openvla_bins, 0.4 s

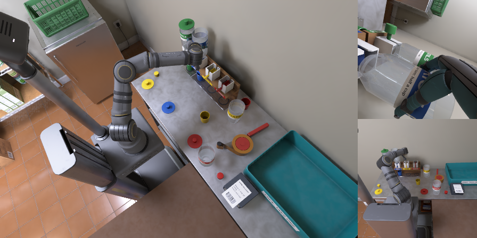R 106 -401 1054, 62 -43 66, -77 -52 38, 78, tips 14 -7 104, 18 84 106, 3 83 105. Base. Camera 1082, -12 -44 -89

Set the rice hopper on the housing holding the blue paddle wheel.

129 133 138 128 128 128 199 127 127 128 128 128 128 128 128 128 128 128 128
